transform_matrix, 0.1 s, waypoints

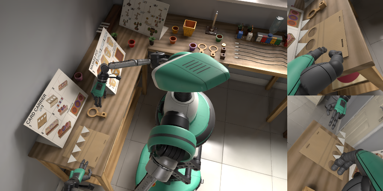R 489 -129 926, 2 10 -99, 13 99 10, 60, tips 15 9 124, 24 85 125, 6 84 125, -10 41 66, -21 39 59. L 458 332 805, -1 5 -100, -24 97 5, 45, tips 52 -87 76, 26 -141 100, 4 -153 102, -10 -38 59, -21 -38 55. Base. Camera 45 567 2153, 13 -54 -83, -97 -23 0
right matrix: -0.992 0.125 0.016 0.489 0.126 0.987 0.100 -0.129 -0.004 0.101 -0.995 0.926; gripper: 0.060; thumb: 0.015 0.009 0.124; index: 0.024 0.085 0.125; middle: 0.006 0.084 0.125; ring: -0.010 0.041 0.066; little: -0.021 0.039 0.059
left matrix: -0.970 -0.241 -0.010 0.458 -0.241 0.969 0.050 0.332 -0.002 0.051 -0.999 0.805; gripper: 0.045; thumb: 0.052 -0.087 0.076; index: 0.026 -0.141 0.100; middle: 0.004 -0.153 0.102; ring: -0.010 -0.038 0.059; little: -0.021 -0.038 0.055
base: 0.000 0.000 0.000

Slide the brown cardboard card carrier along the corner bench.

right matrix: -0.997 0.080 0.013 0.495 0.080 0.996 0.034 -0.108 -0.011 0.035 -0.999 0.873; index: 0.024 0.084 0.125
left matrix: -0.969 -0.246 -0.008 0.458 -0.246 0.968 0.048 0.332 -0.004 0.048 -0.999 0.806; thumb: 0.052 -0.087 0.077; little: -0.020 -0.037 0.054
base: 0.001 0.000 -0.001
